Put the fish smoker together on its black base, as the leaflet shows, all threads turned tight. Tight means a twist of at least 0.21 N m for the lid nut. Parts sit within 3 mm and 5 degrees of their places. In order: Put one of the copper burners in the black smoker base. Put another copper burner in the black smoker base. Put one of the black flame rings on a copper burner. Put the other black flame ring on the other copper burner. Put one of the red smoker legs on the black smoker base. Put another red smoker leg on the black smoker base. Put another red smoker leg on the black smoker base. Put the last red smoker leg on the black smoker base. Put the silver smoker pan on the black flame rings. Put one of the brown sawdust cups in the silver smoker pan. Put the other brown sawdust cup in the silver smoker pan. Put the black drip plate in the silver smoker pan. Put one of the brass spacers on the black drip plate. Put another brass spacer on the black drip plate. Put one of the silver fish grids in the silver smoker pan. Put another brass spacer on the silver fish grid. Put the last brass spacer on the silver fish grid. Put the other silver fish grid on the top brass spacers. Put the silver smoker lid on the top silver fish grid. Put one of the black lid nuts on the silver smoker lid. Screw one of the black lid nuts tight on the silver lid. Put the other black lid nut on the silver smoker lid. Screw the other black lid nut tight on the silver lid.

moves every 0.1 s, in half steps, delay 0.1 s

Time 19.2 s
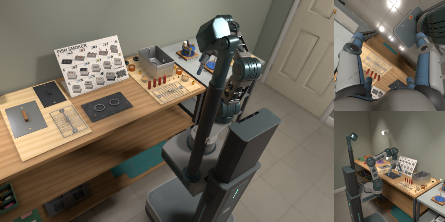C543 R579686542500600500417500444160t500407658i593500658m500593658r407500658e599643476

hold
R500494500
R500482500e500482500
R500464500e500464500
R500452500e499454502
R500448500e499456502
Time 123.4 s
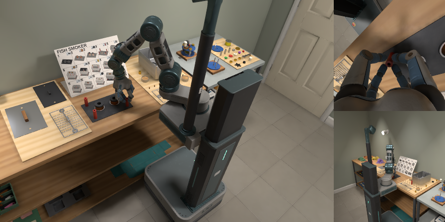C543 R461748538520598501429514569029t500476657i523500657m500523657r477500657e493630529

R510432511
R526434529499496504500
R545448548500490512500
R561468567499484516500
R568486571501482517500
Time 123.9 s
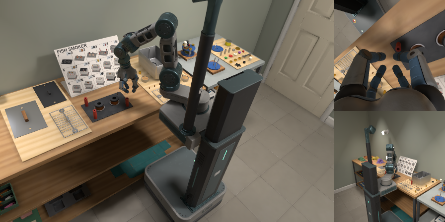C543 R467733546514599502425509566033t500474657i526500657m500526657r474500657e511625529

R554496557501486513500
R537500539502490508500
R526500529501492506500
R525500528501492506500
R525498531500494507500e543502529
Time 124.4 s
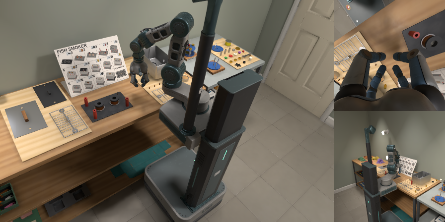C543 R479732558503600503418501557033t500474657i526500657m500526657r474500657e529624533

R529498536502492508500e565502562
R543500547502490511500e582500575
R553498554503486514500e589500565
R561498559502484516500e593498551
R567498570502482518500e596500536
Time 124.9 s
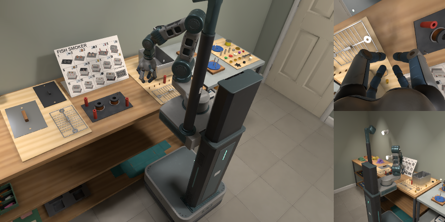C543 R489732570493600505413491548033t500474657i526500657m500526657r474500657e546624546

R573498579504482519500e591500522
R576498581506480520500e583498512
R574498580507480522500e573496509
R574498580508482520500e562498512
R570504575508484517500e549502516
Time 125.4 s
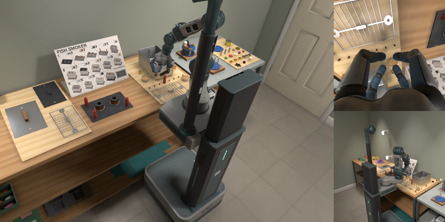C543 R507731591474596507409473531033t500474657i526500657m500526657r474500657e568624552

R563512565506486516500e536506521
R546524550504490512500e519508529
R527538532503496507500e501510534
R512540515e492510531
R504528505e492508519
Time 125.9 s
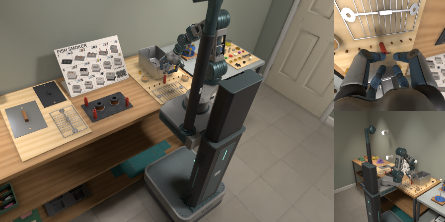C543 R519738604463593508410462521033t500474657i526500657m500526657r474500657e576626559

R503514499
R501506498
R500502500
hold
hold
R500508500
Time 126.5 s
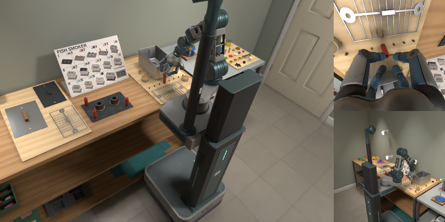C543 R520740604463593509410462521033t500474657i526500657m500526657r474500657e575627562

R500520500
R500532500
R501538498
R500534500501500498500
R500524500e494512513
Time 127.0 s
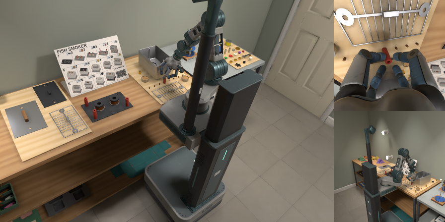C543 R520747604463593508410462521033t500474657i526500657m500526657r474500657e571629566

R500512500
hold
hold
hold
Rt500501500m500499500r501500500
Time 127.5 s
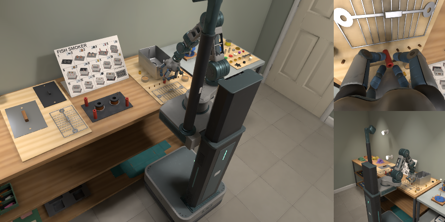C543 R520750604464593509409463521033t500474657i526500657m500526657r474500657e571630568

R500502500t500505500i496500500m500495500r504500500
hold
Rt500505500m500495500r505500500
Rt500505500i496500500m500495500r505500500
Rt500505500m500495500r505500500
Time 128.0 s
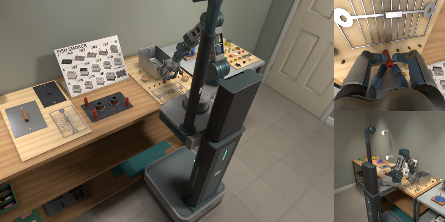C543 R520750604464593509410463521022t500480658i523500657m500521657r479500657e570630569

Rt500501500i496500501m500499500r505500500
R500498500i496500500m500500499r505500500
R500494500t500499499i496500500r501500500
R500482500t500502499i499500499m500498499r501500499
R500468500t500507497i491500496m500489496r510500495
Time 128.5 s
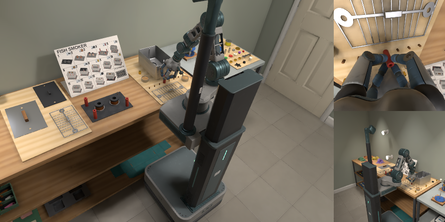C543 R520749604464593509409463521020t500481657i519500658m500520657r483500658e571630568

R498446499t500513494i483500491m500481491r518500490
R496428495t500515492i478500487m500478488r523500487
R483428482
R465440465498502499500
R446462450
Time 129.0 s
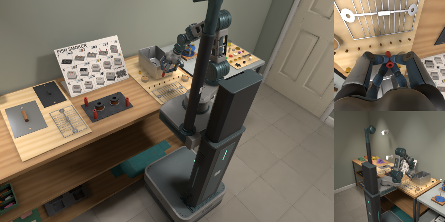C543 R518733602464593509410463521013t500484656i517500657m500516656r485500657e577626558

R431482441499504497500t500513494
R421498438498506496500
R411504442498508496500
R406508446498508496500
R404508449499506497500
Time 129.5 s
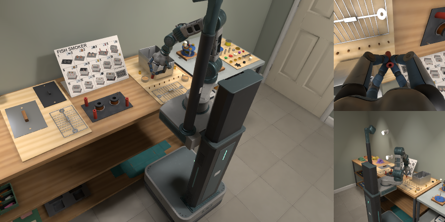C543 R498730587467594510410466527013t500484657i517500657m500516656r485500657e571624555

R404508454499506497500
R403508458499506497500
R401508461499506497500
R401508461498506499500e412518500
R402508460498506499500e417524496
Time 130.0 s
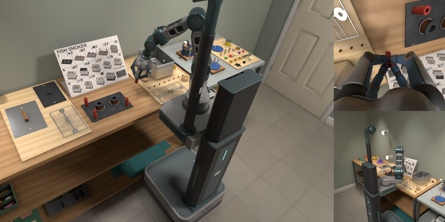C543 R472733575471595510410469532013t500484657i517500657m500516656r485500657e549626557

R404506461499508497500
R408508461501506498500
R416512464501506498500
R437520468
R458526480
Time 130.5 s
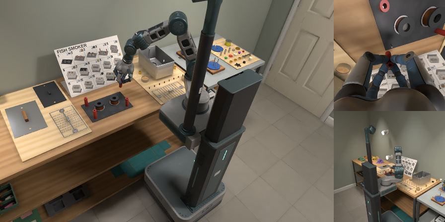C543 R448736565474596512412472538013t500484657i517500657m500516656r485500657e526632555

R479526489
R491520496499500502500
hold
hold
hold
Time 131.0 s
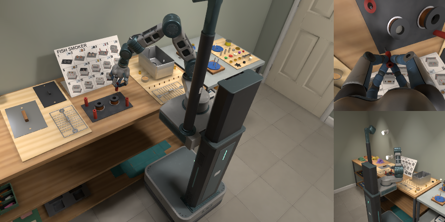C543 R443741563474596511412472538013t500484657i517500657m500516656r485500657e518636553

hold
R500500500
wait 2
R499506502494502487500
R495510504491502477500
R495512504492500483500
R499512502
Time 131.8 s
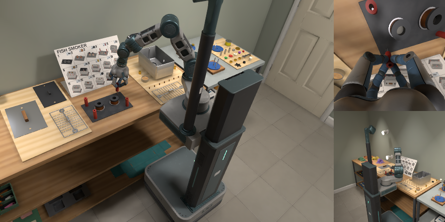C543 R443742563482598508410480540013t500484657i517500657m500516656r485500657e514637554

R503510499
R500510500
R500510500
R502508501
hold
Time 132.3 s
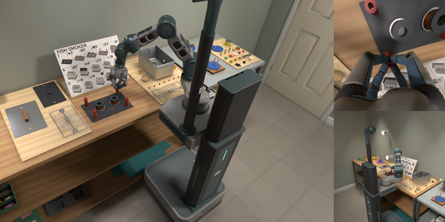C543 R443745563485599507410483540013t500484657i517500657m500516656r485500657e512639555

hold
hold
R500512500
R500524500
R500524500
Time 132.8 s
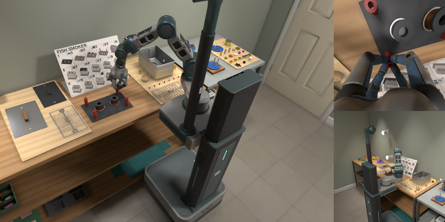C543 R443746563484599507410483540013t500484657i517500657m500516656r485500657e511639555

R500516500
hold
R500502500
hold
hold
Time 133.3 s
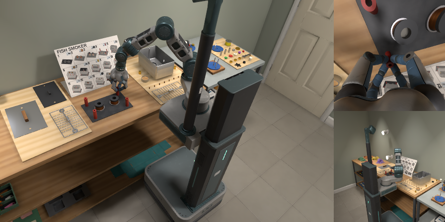C543 R443750563484599507410483540013t500484657i517500656m500516656r485500657e509641555

Rt500507497i489500495m501490495r511500495
R500500500t500501500i499500500m500500499r501500500
Rt500498500i502500500m500502500r498500500
R500498500t500496500i504500500m500504500r496500500
R500486500t500489499i511500499m500510500r488500499
R503468502501500498500t500478500i523500500m500523500r476500499
R513450516501496498500t500474501i532500501m500532501r468500500
R523440534499490497500t500464501i536500501m500537501r463500501
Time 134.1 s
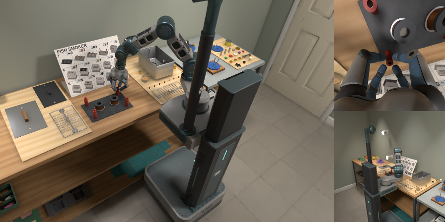C543 R443747563485599507410484540038t500471657i529500657m500529657r472500657e511639555

R543444559501482496500t500462500i538500500m500538500r462500500
R555454577502474494500t500461499i539500499m500539499r462500499
R561462586502470494500t500471499i526500500m500526500r469500499
R561464586502468494500t500484500i517500500m500517500
R563464587503468492500t500493500i510500499m500509499r490500500
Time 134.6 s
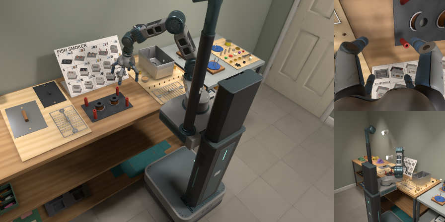C543 R455733579487599505403487522151t500414658i584500658m500584658r416500658e524634561

R561464586503468492500r496500500
R560464587500470493500m500503499
R562466588500470493500
R563472589502468494500m500501500
R563478587502468494500
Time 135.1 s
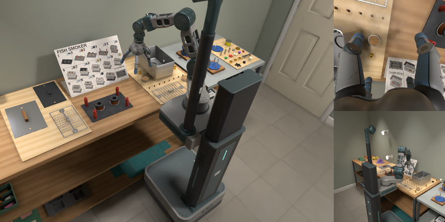C543 R472724602492600503401492493160t500407658i593500658m500593657r406500658e536632569

R563480589500468493500e525514535
R563482589500468493500
R565482590501466496500
R563484589501468496500
R559490584499470494500
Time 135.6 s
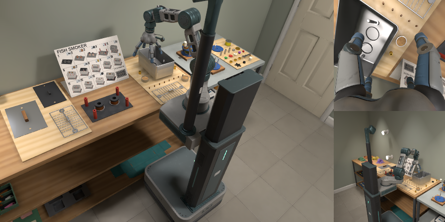C543 R489718626496600501407497463160t500407658i594500658m500594657r406500658e542634578

R553498576499472494500
R541516558501480496500
R528532538502490497500
R514532519
R503524507
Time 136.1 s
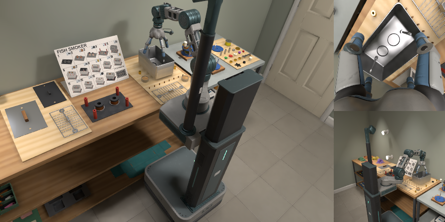C543 R502720644500600500417500444160t500407658i594500658m500594657r406500658e544639587

R500512500
hold
hold
Rt500493497i503500498m500506497r497500498
Ri496500501r503500501
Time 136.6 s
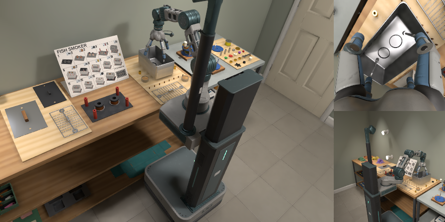C543 R502723644501600501417501444160t500407658i594500658m500594657r406500658e543640588

Ri490500503r510500503
Rm500503499
Ri490500503r510500503
Ri490500503r510500503
Ri490500503r510500503
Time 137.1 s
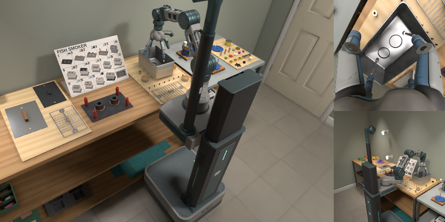C543 R502723644501600501417501444160t500400655i585500660m500600655r415500660e543640588

Ri490500502r510500502
Ri490500502r510500502
Ri490500502r510500502
Ri490500501r510500501
Ri490500501r510500501
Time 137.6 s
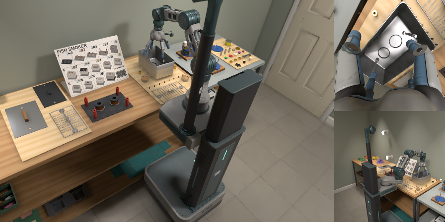C543 R502723644501600501417501444160t500400655i570500664m500600655r430500664e543640588

Ri504500499r496500499
Ri490500501r510500501
hold
hold
Ri490500500r510500500
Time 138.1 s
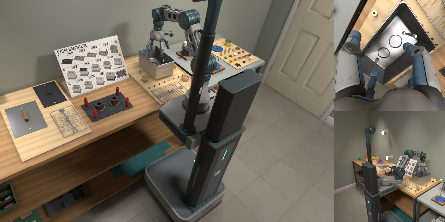C543 R502723644501600501417501444160t500400655i558500665m500600655r441500665e543640588

Ri490500500r510500500
Ri490500500r510500500
Ri490500499r510500499
Ri490500499r510500499
Ri490500499r510500499
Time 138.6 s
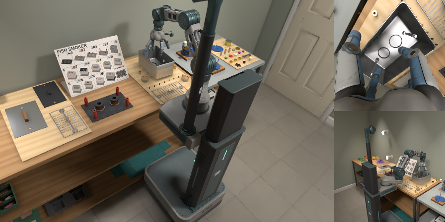C543 R502723644501600501417501444160t500400655i544500665m500600655r455500665e543640588

Ri490500498r510500498
Ri490500498r510500498
Ri491500498r509500498
R500502500i492500499r508500499
R500514500499498502500i493500499r507500499
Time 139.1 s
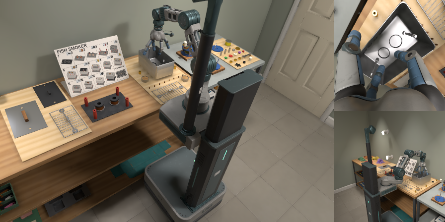C543 R502723644501600501417501444160t500400655i530500663m500600655r470500663e543640588

R500528500i493500499r507500499
R499540502499498502500i492500498r508500498
R500544500i492500498r508500498
R500534500i492500498r508500498
R500520500i492500498r507500498
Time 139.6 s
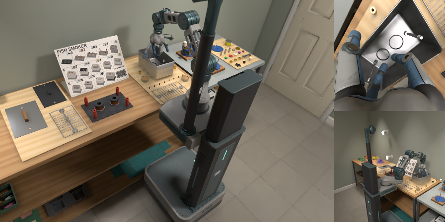C543 R502731644500600500418500443160t500400655i519500661m500600655r481500661e543642590

R500510500i493500498r507500498
Ri496500498r505500498
R500500500
hold
Rt500511503i496500500m500488503r505500500
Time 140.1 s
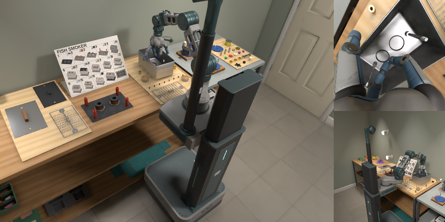C543 R502734644499600500418499443160t500400655i510500658m500600655r490500658e542643590

hold
R500502500
Rt500505500m500494500
Rt500505502i491500495m500492503r509500495
Rt500514504i479500487m500477506r521500486
Rt500524505i469500477m500462506r531500477
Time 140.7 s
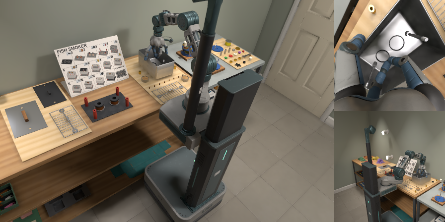C543 R502734644499600500418499443160t500411657i508500659m500590657r493500659e542643591

Rt500527505i467500475m500459505r533500475
Ri467500475m500459504r533500475
Rm500458504
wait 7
R500498500
R500496500
R500492500
R500486500
R500476500
R500466500
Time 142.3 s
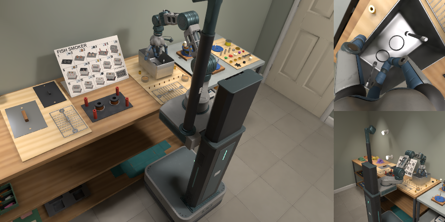C543 R502733644500600500418499443156t500413658i507500658m500588658r494500658e542643590

R500468500
R498472499
R498482499
hold
hold
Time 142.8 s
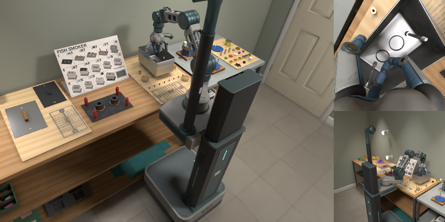C543 R502728644500600500418499443156t500413658i507500658m500588658r494500658e543641589

R501486498
R499478497
R499468494
R499462490
R497466483
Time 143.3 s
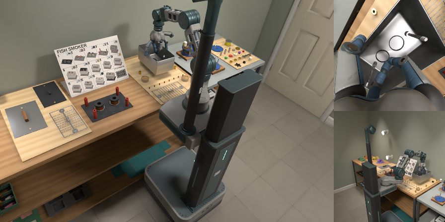C543 R502724644499600500418499443156t500413658i507500658m500588658r494500658e543640588

R493474474500502500500
R489482462500508500500
R489482452500516500500
R486482438498524499500
R481484427498528499500e510482463
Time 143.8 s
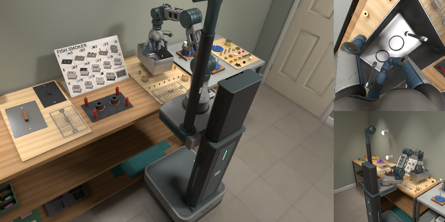C543 R499719635499600500413500450156t500413658i507500658m500588658r494500658e545636582

R475484421500530500500
R476484417500532500500
R469484415500530500500
R466484413498530499500
R463482414497530501500
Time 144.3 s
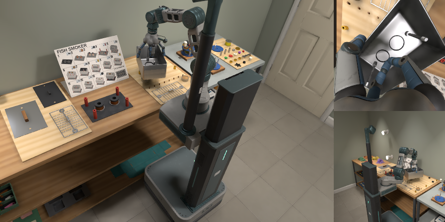C543 R492716613500600501403500477156t500413658i507500658m500588658r494500658e547630571

R462482415499530502500
R459484416500530500500
R457484417498532499500
R454486420497532501500
R453488422499530502500
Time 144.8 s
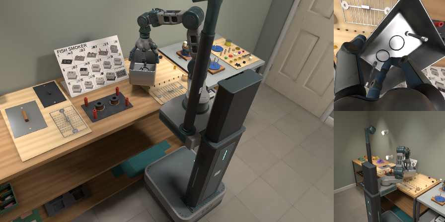C543 R481713591500600500400500506156t500413658i507500658m500588658r494500658e545627563

R452488420500530500500
R448490423500530500500
R446490426499530502500
R445490428499530502500
R442488428500532500500
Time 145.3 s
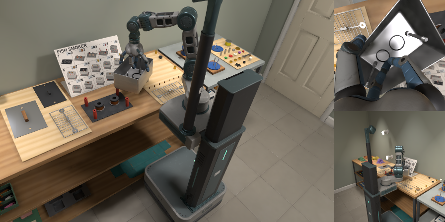C543 R467712571500600501406499534156t500413658i507500658m500588658r494500658e537627558

R439490429500532500500
R437490432499530502500e446514484
R437490435499530502500
R438492438499530502500
R435494438499530502500
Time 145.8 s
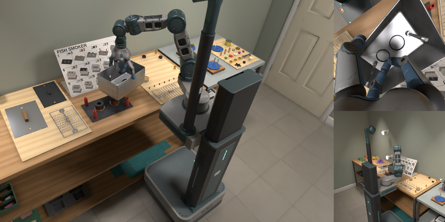C543 R451710552500600501420500560156t500413658i507500658m500588658r494500658e523629553

R436496444499530502500
R442494450500530500500
R451494458502526501500
R458494465501518503500
R472494474499510502500
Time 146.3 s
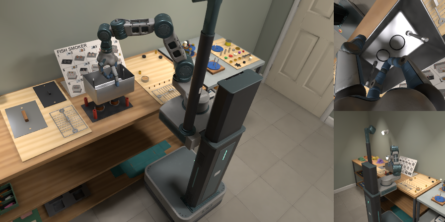C543 R435710539500600501439499579156t500413658i507500658m500588658r494500658e507633546

R479496484
R486506488
R493514493
R498516496
R500512500
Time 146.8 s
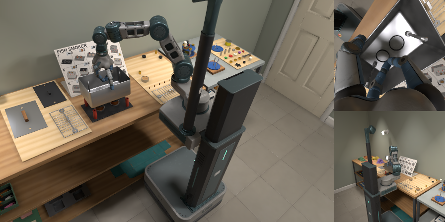C543 R431713535500600500441500581156t500413658i507500658m500588658r494500658e502636543

R500504500
hold
hold
hold
hold
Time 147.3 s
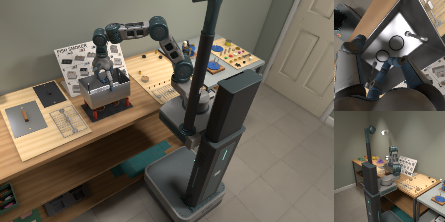C543 R430715535500600500441500581156t500413658i507500658m500588658r494500658e501636543

hold
hold
R503494499
hold
hold
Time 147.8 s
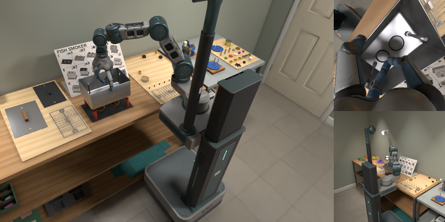C543 R431715535500600500441500581156t500413658i507500658m500588658r494500658e501636543

hold
R501500503
R501508503502500501500
R501510503
R501508498
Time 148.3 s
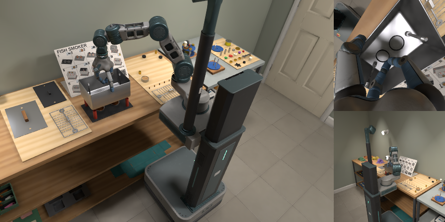C543 R431717536499600501441499580156t500413658i507500658m500588658r494500658e501636543

R501506498
R500504500
R502504501
R502504501
R503506499
